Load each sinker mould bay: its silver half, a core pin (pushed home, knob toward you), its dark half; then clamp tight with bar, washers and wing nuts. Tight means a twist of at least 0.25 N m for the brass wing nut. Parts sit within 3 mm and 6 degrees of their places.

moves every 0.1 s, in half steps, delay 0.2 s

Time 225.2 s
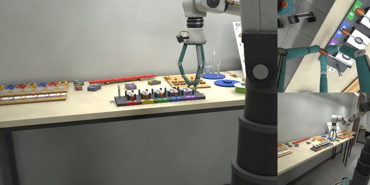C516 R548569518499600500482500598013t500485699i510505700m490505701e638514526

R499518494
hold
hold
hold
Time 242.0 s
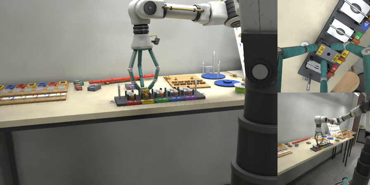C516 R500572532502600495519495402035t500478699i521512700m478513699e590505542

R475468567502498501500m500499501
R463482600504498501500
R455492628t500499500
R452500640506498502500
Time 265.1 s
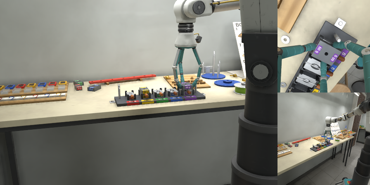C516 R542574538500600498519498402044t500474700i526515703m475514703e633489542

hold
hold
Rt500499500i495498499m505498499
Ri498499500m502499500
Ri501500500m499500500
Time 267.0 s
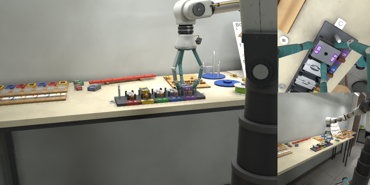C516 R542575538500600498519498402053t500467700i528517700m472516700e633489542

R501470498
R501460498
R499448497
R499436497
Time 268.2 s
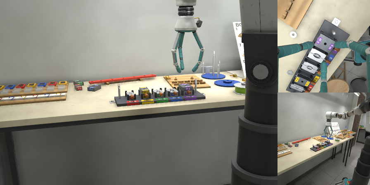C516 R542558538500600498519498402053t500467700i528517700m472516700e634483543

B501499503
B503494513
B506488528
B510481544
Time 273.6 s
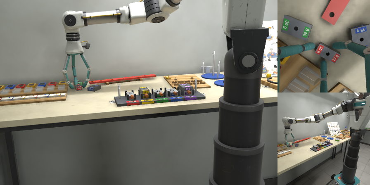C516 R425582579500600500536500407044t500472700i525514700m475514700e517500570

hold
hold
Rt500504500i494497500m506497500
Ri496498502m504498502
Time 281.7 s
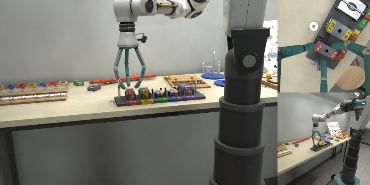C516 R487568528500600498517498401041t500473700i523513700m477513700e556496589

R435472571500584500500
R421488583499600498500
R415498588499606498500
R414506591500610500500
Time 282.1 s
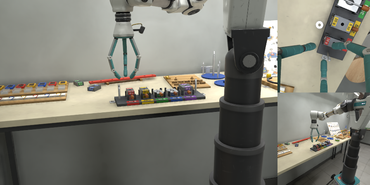C516 R480561536499600498487498401041t500473700i523513700m477513700e555493590

R414510591500610500500
R415512593502610499500
R415510593502610499500
R414512591502610499500
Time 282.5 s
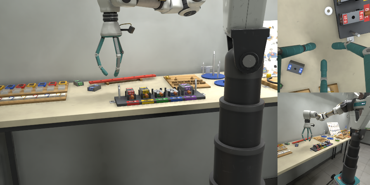C516 R466563550499600498435498424041t500473700i523513700m477513700e550496588

R416512590502610499500
R414512591502610499500e441518472
R414510591502610499500
R414512591502610499500
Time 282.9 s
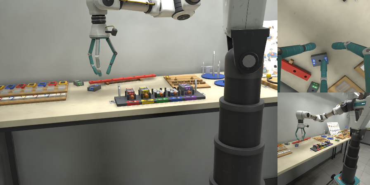C516 R451565566499600498402499480041t500473700i523513700m477513700e542500584

R416512590502610499500
R416512590502610499500
R417510588502608499500
R419510584502604499500
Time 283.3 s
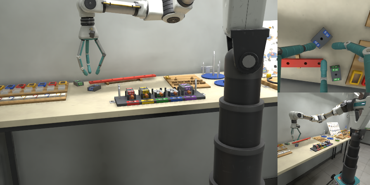C516 R439567579500600499405500531041t500473700i523513700m477513700e530502577

R429508572504590498500
R444506558504574500500
R466502535504548500500
R485498519
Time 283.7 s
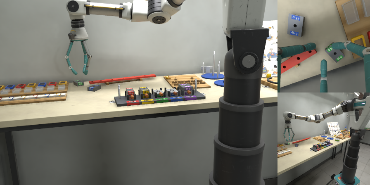C516 R427569592501600498434502575041t500473700i523514700m477513700e514499568

hold
hold
hold
hold
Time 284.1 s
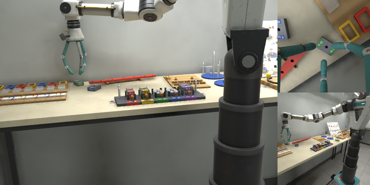C516 R424570596501600500447501585041t500473700i523513700m477513700e511498566

hold
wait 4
R505514497500504500500t500496500i503502500m497502500
R505530497500508500500
R505546497
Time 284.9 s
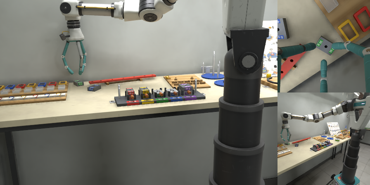C516 R424570596500600500447500585042t500472700i524514700m477514700e511498566

R503552496501506502500m499500500
R503552496
R503548496
R504534498500502500500
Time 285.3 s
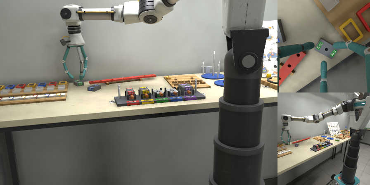C516 R424578596500600500450500586048t500470700i526515700m474515700e511501564

hold
hold
hold
hold
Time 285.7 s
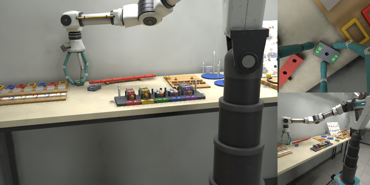C516 R424582596500600500450500587048t500470700i526515700m474515700e510502562

Rt500504500i497498500m503498500
Rt500506500i495497500m505497500
Rt500506500i495497500m505497500
Rt500506500i495497500m505497500
Rt500502499i498499499m502499499
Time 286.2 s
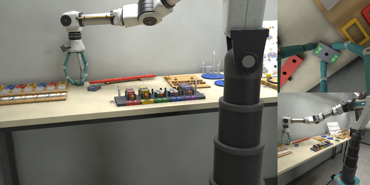C516 R424582596500600500450500587039t500475700i523513700m478513700e510502562

Rt500506498i492496497m508496497
Rt500509497i486492495m514493495
Rt500511497i483491495m517491495
hold
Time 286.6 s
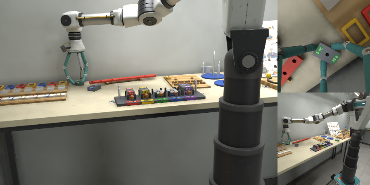C516 R424582596500600500450500587034t500478699i522512699m479511699e510502562

Ri483493495m516493495
Ri483494495
Rm517494495
hold
hold
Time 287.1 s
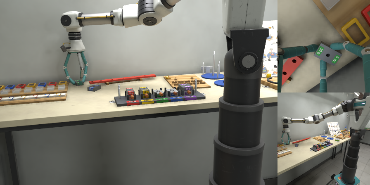C516 R424582596500600500450500587032t500480698i521511699m479511699e510502562

R503470496
R504446494
R508424471e520486526
R513422446t500507498i482495495m517495495
R517436428
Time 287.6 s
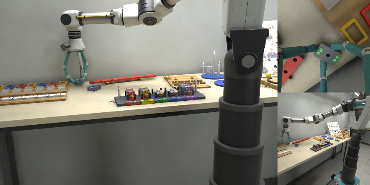C516 R424578596500600500450500587032t500480698i521511699m479511699e511501564

R517458424
R516476443
hold
hold
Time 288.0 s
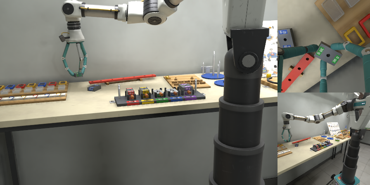C516 R426569585500600500450500587032t500480698i521512699m479511699e517503568

hold
Ri483495495m518496495
hold
B500501499
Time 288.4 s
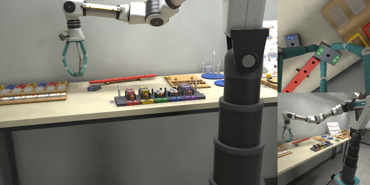C516 R426569584500600500450500587032t500480698i521512699m479511699e517503568

B496508491
Rt500505499i482496495 B491522476
B486537459
B482549448
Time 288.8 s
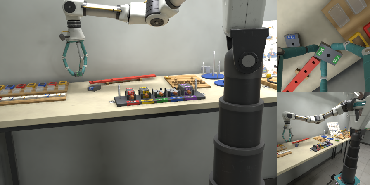C516 R429570585501600499452501588032t500481698i521512699m480512699e522503566

B480553444
Rt500504499 B481551446
B485540455
B490526470
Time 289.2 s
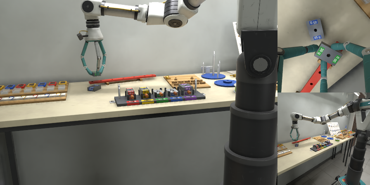C516 R454568582500600500465500594033t500480698i521512699m479512699e543503550

B496509487
Ri481496495m518496495
hold
hold
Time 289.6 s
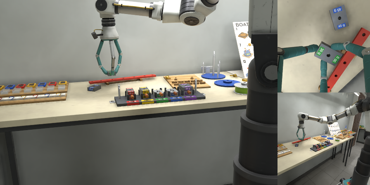C516 R465568579500600500472500596033t500480698i521512699m479512699e550503544

Rt500503499
Rm519496494
hold
hold
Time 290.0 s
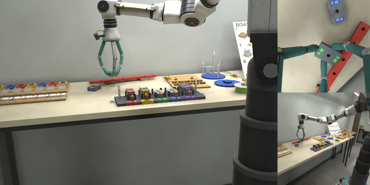C516 R466569582500600499472501596033t500480698i521513699m479512699e551503545

hold
hold
hold
R511496488500482500500
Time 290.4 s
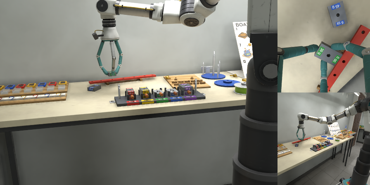C516 R465569580500600500472500596033t500480698i521513699m479512699e550503544

R523494478500462500500
R537492463500436500500
R549492453500418500500
R557492446500404500500
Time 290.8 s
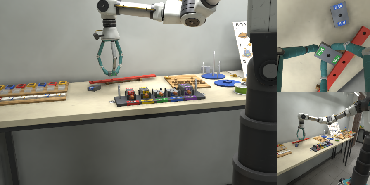C516 R467569579500600500462500593033t500480698i521513699m479512699e554504546

R560492441498396501500
R563492441497392500500
R563492438497390500500t500503500
R561494439499390498500
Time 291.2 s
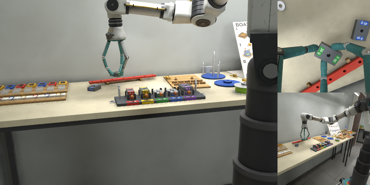C516 R476568570500600500418500557033t500480698i521513699m479512699e566504550

R561494439500392500500e569472525
R561494439498392501500
R563494441497392500500
R561494439497392500500
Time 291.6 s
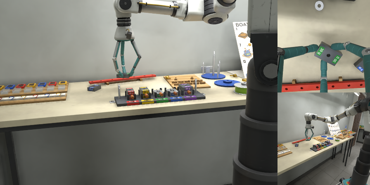C516 R484567563500600500401500510033t500480699i521513699m479512699e577500553

R561494439497392500500
R561496439498390501500
R563496441498390501500
R563496441498390501500
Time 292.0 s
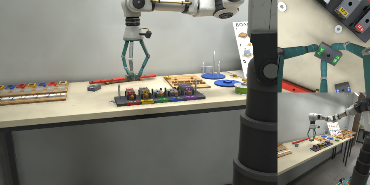C516 R494567554500600499411500455033t500480699i521513699m479512699e587495556

R561496439498392501500
R561496439500392500500
R560498441498392501500
R558500442498394501500
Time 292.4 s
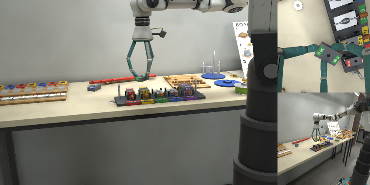C516 R503567545500600499451499413033t500480699i521513699m479512699e595490558

R557506446498402501500
R543522458500424500500
R528536471499450498500
R515536484
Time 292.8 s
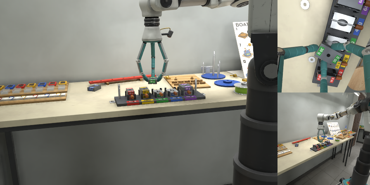C516 R513568536500600499508499400033t500480699i521513699m479512699e601485558

hold
hold
hold
hold
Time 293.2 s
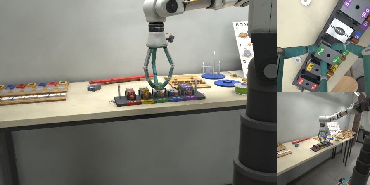C516 R514573534501600498519498402033t500480699i521513699m479512699e602487558

R500498497501500502500
hold
hold
hold
hold
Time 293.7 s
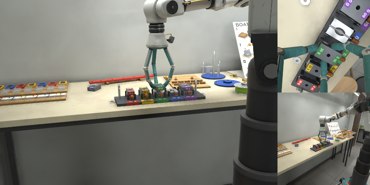C516 R515573534500600498519498402033t500480699i521513699m479512699e602487558

hold
hold
R497498497
hold
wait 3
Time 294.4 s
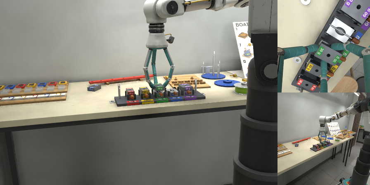C516 R514573534500600498519498402033t500480699i521513699m479512699e602487558

R502498496
R500502497
hold
R502504499
R502506499
R503508497
